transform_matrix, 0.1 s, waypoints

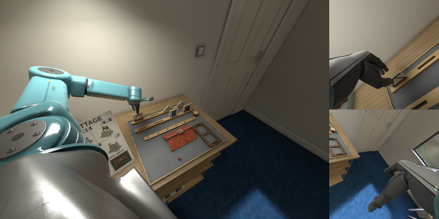R 429 -200 308, 0 0 -100, 100 0 0, 96, tips 15 -12 123, 21 106 124, 4 106 125. L 386 570 123, 1 4 -100, -32 -95 -4, 22, tips 15 -28 125, 21 -66 125, 4 -66 125. Base. Head 43 41. Camera 108 57 618, 55 51 -66, 68 -73 0
right matrix: 0.000 1.000 0.000 0.429 1.000 0.000 0.000 -0.200 0.000 0.000 -1.000 0.308; gripper: 0.096; thumb: 0.015 -0.012 0.123; index: 0.021 0.106 0.124; middle: 0.004 0.106 0.125
left matrix: 0.948 -0.319 0.008 0.386 -0.319 -0.947 0.039 0.570 -0.005 -0.040 -0.999 0.123; gripper: 0.022; thumb: 0.015 -0.028 0.125; index: 0.021 -0.066 0.125; middle: 0.004 -0.066 0.125
base: 0.000 0.000 0.000
head: 0.751 0.722

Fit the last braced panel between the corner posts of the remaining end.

right matrix: 0.000 1.000 0.000 0.428 1.000 0.000 0.000 -0.200 0.000 0.000 -1.000 0.308
left matrix: 0.948 -0.318 0.013 0.387 -0.319 -0.947 0.036 0.570 0.001 -0.038 -0.999 0.121; gripper: 0.023; thumb: 0.015 -0.029 0.125; index: 0.022 -0.066 0.126
base: 0.001 0.000 0.000
head: 0.749 0.722
